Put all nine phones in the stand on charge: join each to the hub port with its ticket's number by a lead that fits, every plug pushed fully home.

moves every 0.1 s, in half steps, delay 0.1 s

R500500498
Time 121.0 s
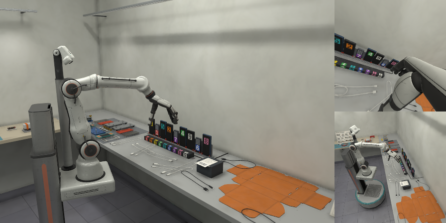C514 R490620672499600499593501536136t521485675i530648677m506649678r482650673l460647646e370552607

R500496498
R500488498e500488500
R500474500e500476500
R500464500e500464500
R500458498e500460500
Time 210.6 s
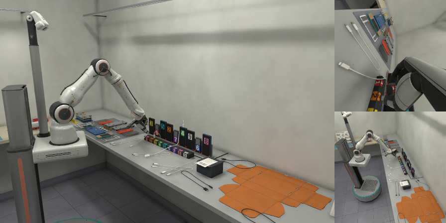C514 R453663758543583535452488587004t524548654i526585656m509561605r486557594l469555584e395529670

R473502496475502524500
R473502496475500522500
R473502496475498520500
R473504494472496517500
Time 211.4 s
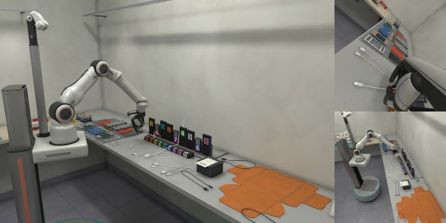C514 R441666755516599498449510585004t524548654i526585656m509561605r486557594l469555584e394532677

R478504499463486498500
R484502499469488497500
R488500498479492495500
R491500497487496496500
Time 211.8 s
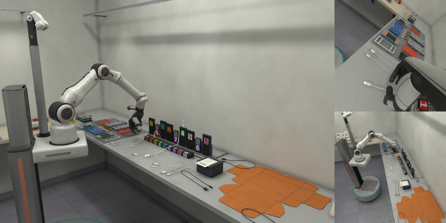C514 R436667754517595473440532574004t524548654i526585656m509561605r486557594l469555584e392538686

R493500497494498499500
hold
hold
R500496498500500500500
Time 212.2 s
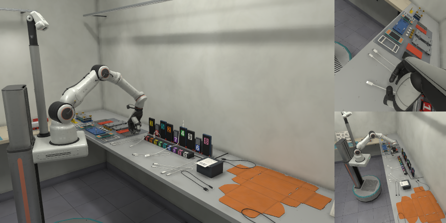C514 R436668754519593468439537570004t524548654i526585656m509561605r486557594l469555584e391540688

hold
R498498498
hold
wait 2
R500480498
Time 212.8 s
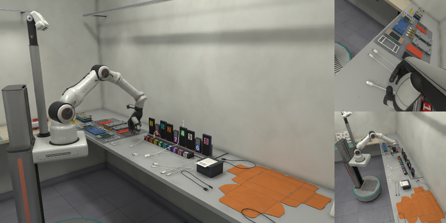C514 R435668754519593467439537570004t524548654i526585656m509561605r486557594l469555584e391540688

R499468494500500502500
R496488485502498512500
R494522473504494526500
R494556464508492535500
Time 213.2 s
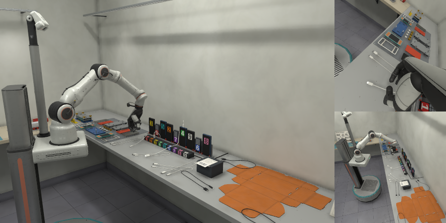C514 R435664753516593468438535570004t524548654i526585656m509561605r486557594l469555584e391539686

R494574460510492539500
R492572461512492537500
R493554471513494528500
R495534481509496519500
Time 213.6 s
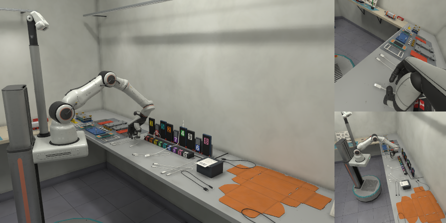C514 R432678746493597475427512567004t524548654i526585656m509561605r486557594l469555584e403552686

R496520486506496511500
R499510492503498506500
R499504494503500504500
hold
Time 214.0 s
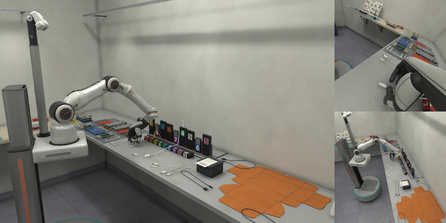C514 R431683744484597480424501565004t524548654i526585656m509561605r486557594l469555584e407558686

hold
R498498498
hold
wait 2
R500502498
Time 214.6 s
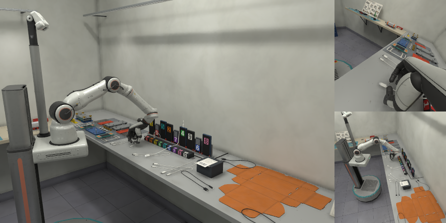C514 R431683743483597481425500566004t524548654i526585656m509561605r486557594l469555584e408558685

R500506498
R498508500
R498508500
R498508498
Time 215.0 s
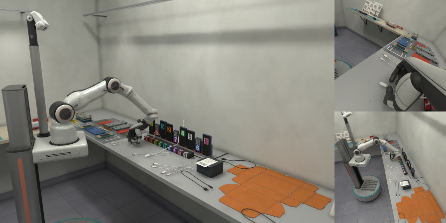C514 R431685744483597481425500566004t524548654i526585656m509561605r486557594l469555584e408560686

R500508498500500500500
R500508498
R500508498
R498508498
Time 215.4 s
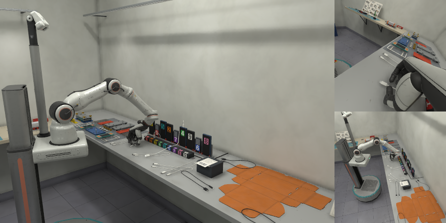C514 R431687744483597480425500566004t524548654i526585656m509561605r486557594l469555584e409561686

R498508498
R500506498
R500506498
R498498498
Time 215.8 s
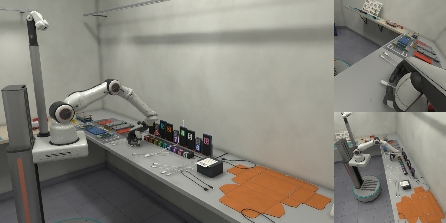C514 R431689744483597480425500566003t525549654i526585656m509561605r486557594l469555584e409563687

R498496498i499500501
Rt500500501
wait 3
Rt500505500i501495500
hold
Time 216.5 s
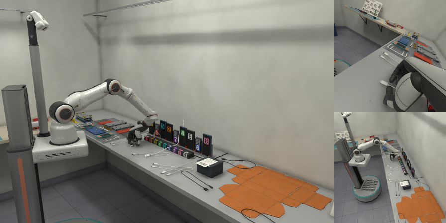C514 R431689744483597481425500566004t524549655i525585657m509561605r486557594l469555584e409562687

Ri501495500
Rt500503500i500495500
Rt500503500i500495500
Rt500503500i500495500
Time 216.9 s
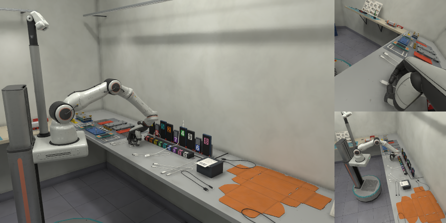C514 R431689744483597481425500566000t525554655i526579657m509561605r486557594l469555584e409562687

Rt500504500
Rt500504500
Rt500502499i501497498r500500499
Rt500504498i501494497m500500496r500501496l501501497
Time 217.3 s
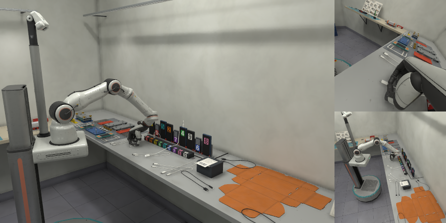C514 R431689744483597481425500566000t525557655i526576658m509561605r486557594l469555584e409562687

Rt500504497i501493497r500500496l501501496
Rm500500495r500500496l501501496
Rt500506497i501493497m500500495r500500496l501501496
Rt501504498i501496498r500501496
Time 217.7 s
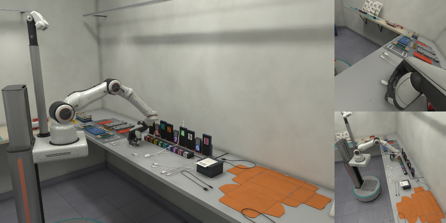C514 R431689744483597481425500566000t524556655i526574657m509562601r486557590l470556580e409562687

Rt501505497i501495497m500500496r500501496l501501497
Rt500506497i501494497m500500496r500501496l500501497
Rt500505498i501496498m500500496r500501496l500501497
Rm500501496r500501497l500501497
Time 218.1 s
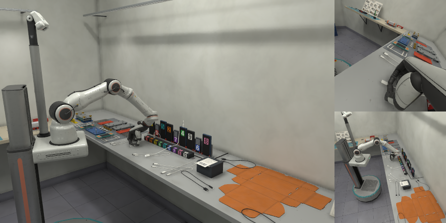C514 R431689744483597481425500566000t525556655i526574657m509562595r486558584l470558576e409562687

R500496498t500506497i501494497r500502498l500501498
R499482496t501507496i501493496m500501497r499502498
R502464498t501505498i501495498m500501498
R506444501506502497500m500501499r499501499
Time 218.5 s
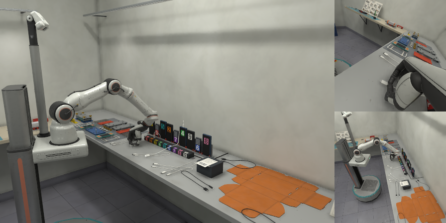C514 R431688744483597480425500566000t524556655i526574657m509563590r486560581l469559573e409561686

R515432506514504496500
R532428511525508490500t500505497m500500501
R549434517532510485500t500506497i500495497
R556440522535510478500i501494496r500501499
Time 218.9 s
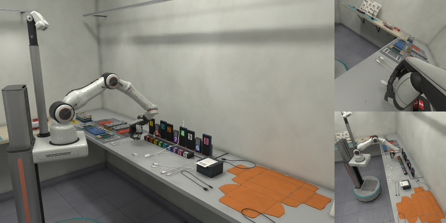C514 R435674746487599491427497568000t525556655i527574658m509564590r485560580l469559573e406551681

R559444525536510474500i501495497
R559446527536508470500
R563446528533506466500i501494497m500500499
R561448529529504465500t501507496i501493496
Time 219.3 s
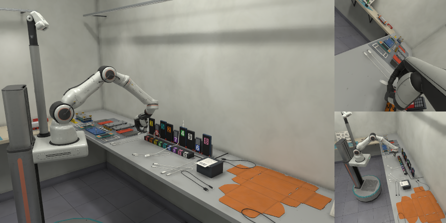C514 R449662754506598518431491571000t524556655i527574657m509564590r485561580l469559573e404540674

R562446531527502463500t501507497l500500499
R564446530524502460500t501507496
R564446530522502458500t501508496i502492496
R562446533517502457500t501509495i502491495
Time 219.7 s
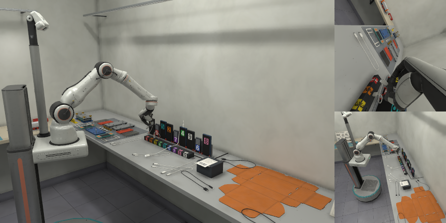C514 R465651762532587536430496572000t524556655i526574657m509564589r485561580l468559572e400534670

R562448533515502457500t501510495i502491494
R564448534513502455500
R567454528509500456500
R575470514506500461500
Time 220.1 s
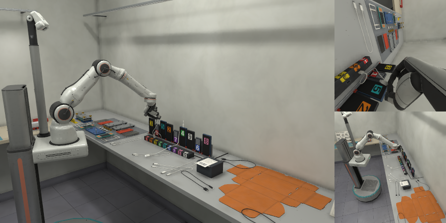C514 R480639770558568545432510573000t525556655i527574657m509564589r485561580l468559572e398531670

R581488497505500467500
R568508479503500481500
R554518469
R534516472
